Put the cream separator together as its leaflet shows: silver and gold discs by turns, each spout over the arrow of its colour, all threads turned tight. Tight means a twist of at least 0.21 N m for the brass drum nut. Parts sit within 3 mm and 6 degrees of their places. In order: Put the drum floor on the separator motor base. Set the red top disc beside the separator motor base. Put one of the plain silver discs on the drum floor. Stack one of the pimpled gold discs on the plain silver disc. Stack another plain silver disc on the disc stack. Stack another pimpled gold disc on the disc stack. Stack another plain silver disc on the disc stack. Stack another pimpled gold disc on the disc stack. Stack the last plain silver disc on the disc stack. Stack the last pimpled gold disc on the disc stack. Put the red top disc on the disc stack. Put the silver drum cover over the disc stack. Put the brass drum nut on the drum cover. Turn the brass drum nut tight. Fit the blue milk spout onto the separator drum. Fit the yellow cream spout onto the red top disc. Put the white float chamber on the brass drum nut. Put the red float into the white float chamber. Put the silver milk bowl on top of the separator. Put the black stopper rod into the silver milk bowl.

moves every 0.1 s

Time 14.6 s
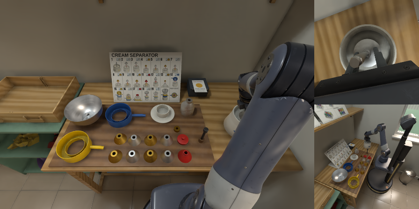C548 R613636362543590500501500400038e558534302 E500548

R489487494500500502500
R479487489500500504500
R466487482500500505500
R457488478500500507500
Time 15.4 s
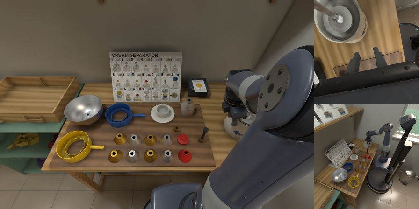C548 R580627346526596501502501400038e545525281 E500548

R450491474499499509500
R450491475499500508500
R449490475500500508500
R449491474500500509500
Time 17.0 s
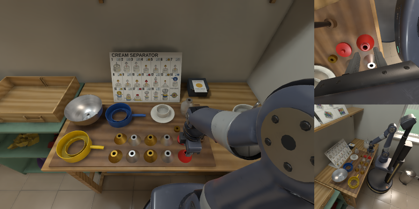C548 R533646321500600500503500400038e538523268 E500548

R501500500
hold
R501502501
R501507502
R501513502
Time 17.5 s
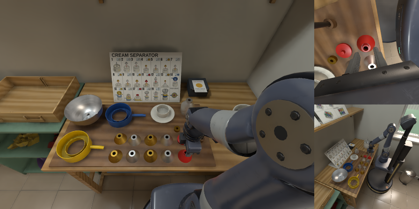C548 R533648322500600500503500400038e538523270 E500548

R501519502
R501519501
R500514500
R500508499
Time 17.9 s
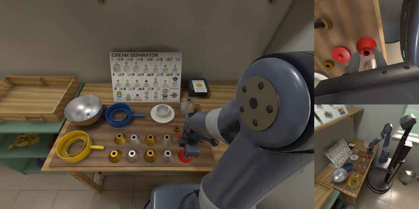C548 R533655322500600500503500400038e537524279 E500548

hold
hold
R501500500500500500492
hold
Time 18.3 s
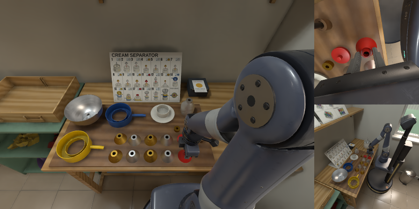C548 R533656322500600500503500400030e537524281 E500548

R500500500500500500492
R500499500500500500492
R500499500500500500492
hold
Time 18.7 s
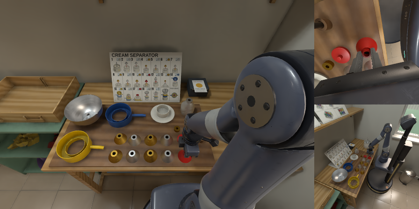C548 R533656322500600500503500400023e537524280 E500548

R500500500500500500492
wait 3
R501500500
hold
R501500500
hold
hold
R501495500
R502491500
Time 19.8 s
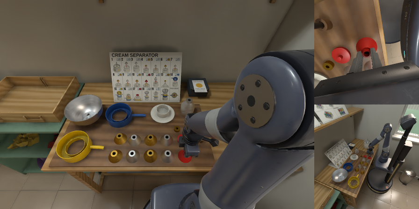C548 R533655322500600500503500400023e537524280 E500548

R510490500
R520492500
R534495500
R545497500
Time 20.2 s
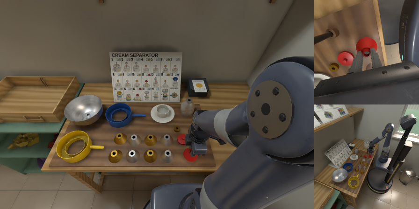C548 R541652322499600500503500400023e540524276 E500548

R551499500
R552501500
R554502500
R554503500
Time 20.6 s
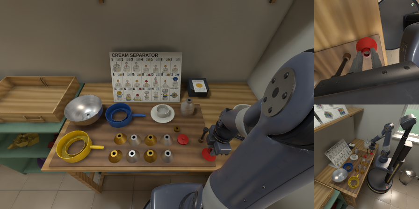C548 R563652322499600500503500400023e545524279 E500548

R554503500
R553503500
R548503500
R543504500
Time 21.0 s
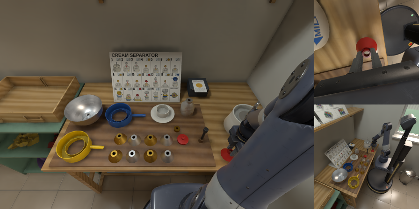C548 R585653323499600500503500400023e555527284 E500548

R535505500
R526506500
R514508500
R505509500
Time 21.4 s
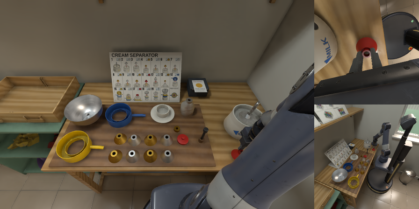C548 R596656323500600500503500400023e562529288 E500548

R501508500501500500500
R500506500
R500504500
hold
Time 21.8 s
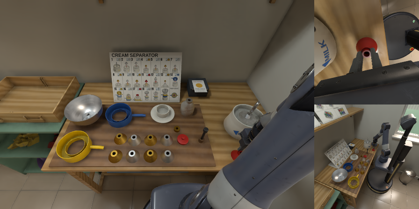C548 R597658323500600500503500400023e564530289 E500548

hold
R500502500500500500514
hold
hold
hold
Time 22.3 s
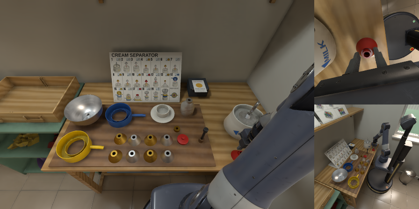C548 R597658323500600500503500400037e564530290 E500548

R499497499
R499491499
R496488500
R490488500500500499500
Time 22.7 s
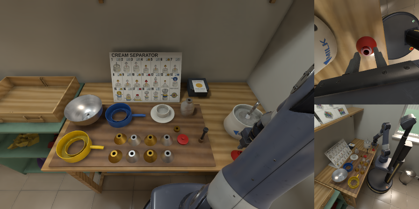C548 R596655323500600501503501400037e562529287 E500548

R477490500500500497507
R462493500500500496500
R452495500500500495500
R448496500500500495500
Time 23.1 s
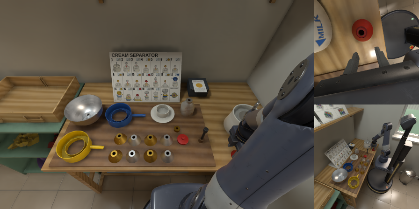C548 R582652323506600500503500400044e551526282 E500548

R446497499500501495500
R446498499500501495500
R446499499500500495500
R446499499500500496500
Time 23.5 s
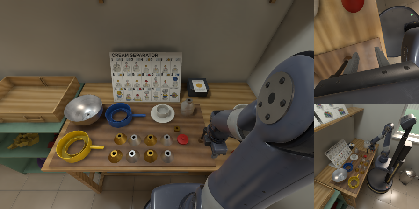C548 R559651322515599501502500400044e541524277 E500548

R445499499500500496500
R446499500500501495500
R446499500500501495500
R446499499499500496500
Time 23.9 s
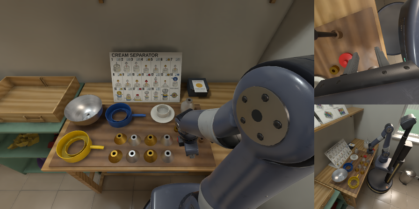C548 R536651322523597501502501400044e535524277 E500548

R446500499499500496500
R446500500500501495500
R451501500500501496500
R460503499499500497500
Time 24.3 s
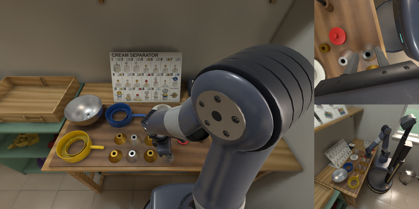C548 R513651322531595501501501400044e524526283 E500548

R473505499499500498500
R486506500
R495505500
R499503500
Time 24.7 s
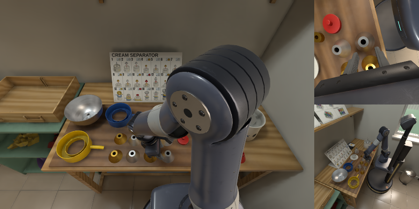C548 R505653321533594501501500400044e518528287 E500548

hold
hold
R502506501
R502512502
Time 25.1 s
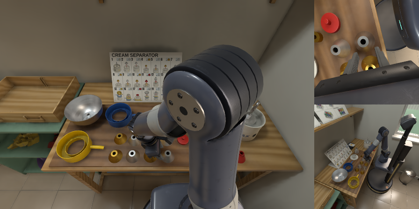C548 R505655322532595500501500400044e517529288 E500548

R502519502
R502521500
R508515499
R516506498
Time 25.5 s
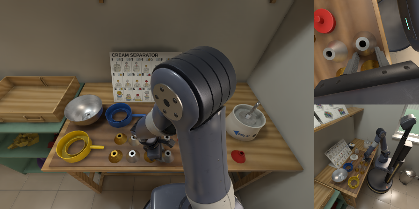C548 R508662322533595500501500400044e513532293 E500548

R527501496
R536501495
R541499495
R542499495
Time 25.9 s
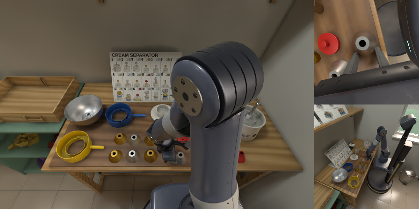C548 R523662320532595500501500400044e520530293 E500548

R542499496
R542499497
R542499499
R542500500
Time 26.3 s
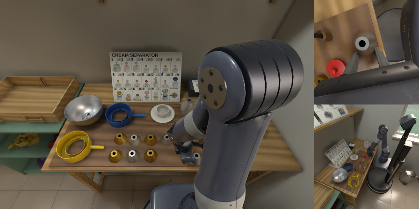C548 R541662319532595500501500400044e529528292 E500548

R542500502
R541499503
R537499503
R532499503
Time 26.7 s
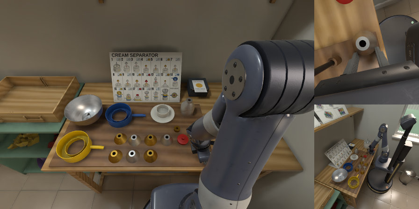C548 R557662320532595500501500400044e538528293 E500548

R524500504
R519500502
R514499502
R511499501
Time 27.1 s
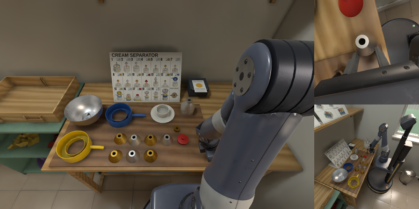C548 R565662321532595500501500400044e542528293 E500548

R507500501
hold
hold
hold
R500500500501500500530
